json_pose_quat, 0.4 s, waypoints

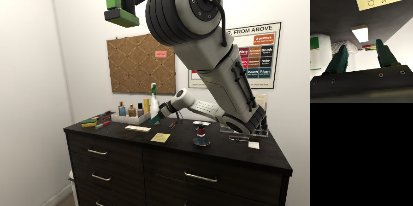R 780 294 71, 0 79 -62, -100 0 0, 63. Base. Camera 16 -87 361, 88 43 -22, 43 -90 -5
{"arm": {"position": [0.780, 0.294, 0.071], "rotation": [0.307, -0.637, 0.636, 0.310], "gripper": 0.063}, "base": [0.000, 0.000, 0.000]}

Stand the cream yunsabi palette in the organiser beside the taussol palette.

{"arm": {"position": [0.780, 0.322, 0.042], "rotation": [0.311, -0.636, 0.634, 0.311]}}
